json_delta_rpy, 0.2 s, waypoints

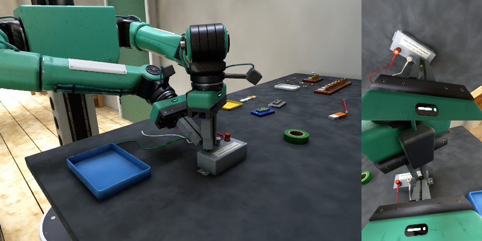R 742 54 59, 85 7 -52, 7 -100 -1, 3. L 774 59 61, 3 1 -100, 44 -90 0, 13. Camera 1137 -294 301, -75 57 -35, 62 79 -4

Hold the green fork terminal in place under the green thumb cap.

{"right": {"position": {"x": 0.3, "y": -0.1, "z": 0.4}, "rotation": {"roll": 0.1, "pitch": -0.5, "yaw": -0.5}, "grip": 0.00}, "left": {"position": {"x": 0.7, "y": -3.8, "z": -0.1}, "rotation": {"roll": 0.0, "pitch": 0.1, "yaw": -27.4}, "grip": 0.08}}
